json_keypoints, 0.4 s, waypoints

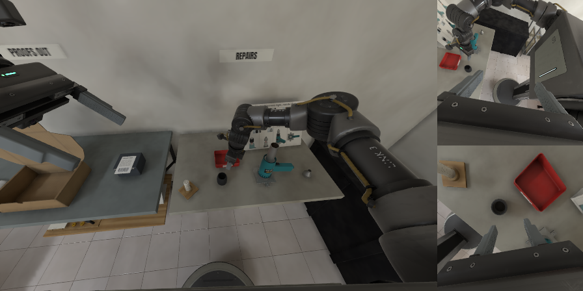R 585 -74 925, 13 9 -99, 89 -45 8, 57. L 314 189 1344, -10 -74 -67, -99 1 13, 110. Base. Camera 132 -2 1497, 71 -2 -71, -2 -100 0
{"right": {"points": [569.4, -84.8, 1043.6, 550.6, -57.0, 922.2, 618.9, -91.2, 928.0]}, "left": {"points": [325.4, 277.5, 1423.6, 249.1, 189.4, 1352.5, 378.0, 187.9, 1335.1]}, "base": [0.0, 0.0, 0.000]}

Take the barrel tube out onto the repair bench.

{"right": {"points": [558.9, -164.2, 1110.9, 572.8, -117.6, 994.7, 620.8, -176.8, 1001.9]}, "left": {"points": [325.2, 277.5, 1423.5, 249.0, 189.6, 1352.2, 377.8, 188.0, 1334.9]}}
